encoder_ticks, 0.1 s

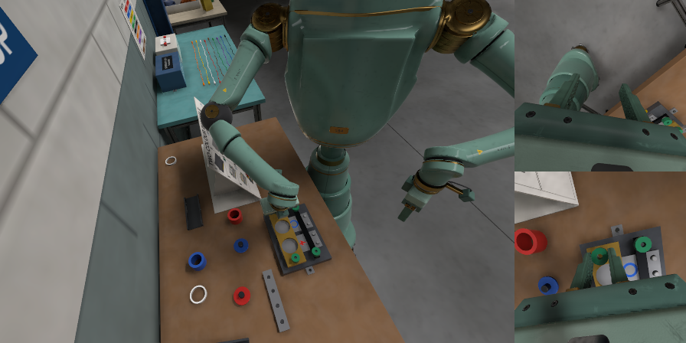R joints 63 27 -96 82 109 -104 -118, 375 -173 80, -29 -17 -94, -49 87 -1, 25. L joints 54 53 -82 118 90 -98 153, 337 225 142, -1 0 -100, 84 -54 0, 66. Torso joints 511. Base. Camera 802 -66 806, -61 -23 -76, -24 97 -10
2762,2353,960,2980,3283,861,709,25,2663,2649,1119,3393,3073,933,3792,66,511,0,0,2048

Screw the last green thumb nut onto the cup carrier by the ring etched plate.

2759,2351,960,2980,3279,863,708,1,2662,2650,1119,3393,3073,934,3791,66,511,0,0,2048
